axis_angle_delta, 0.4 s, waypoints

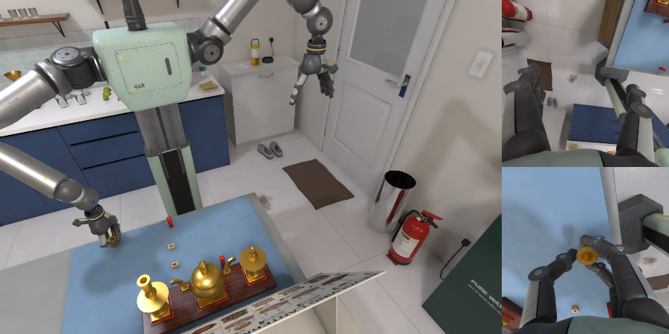R 326 -338 50, 0 0 -100, -95 32 0, 27, tips 0 -20 145, 23 2 146, 0 24 147, -23 5 146. L 455 471 517, 0 0 -100, 0 -100 0, 126, tips 0 76 145, 23 -74 147, 0 -74 147, -23 -74 147. Base. Camera 1143 -103 906, -70 34 -63, 45 89 -3

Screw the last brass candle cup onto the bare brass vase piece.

right position: 0.2 0.1 1.6; rotation: -0.12 -0.09 0.99 1.2; gripper: 1.2; thumb: 0.0 0.7 -0.2; index: 0.0 -0.2 -0.1; middle: 0.0 -0.8 -0.2; ring: 0.0 0.0 0.0
left position: 0.0 0.0 0.0
base: 0.0 0.0 0.0
